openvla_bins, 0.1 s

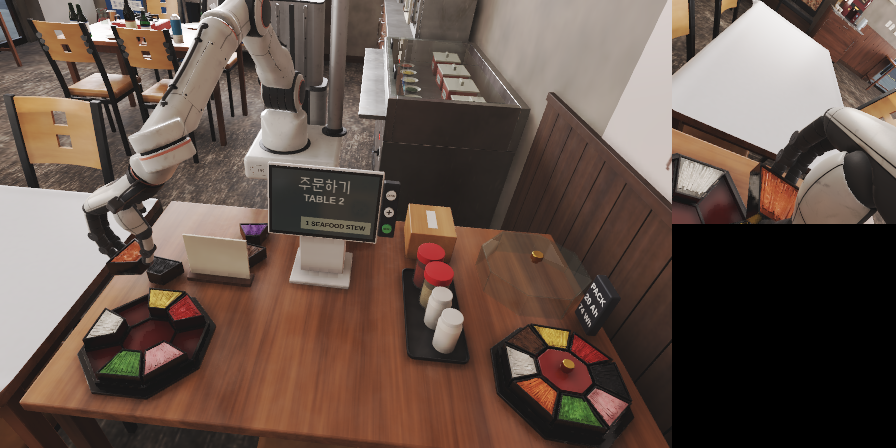R -431 57 825, -5 80 60, -95 -22 22, 50, tips 21 21 177, 34 92 179, 9 93 178, -15 61 80, -31 59 73. Base. Camera 719, 5 -80 -60

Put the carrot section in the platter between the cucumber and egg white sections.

127 136 123 129 116 119 66 128 128 128 128 128 128 128 128 128 128 128 128 128 128 128 128 128 128
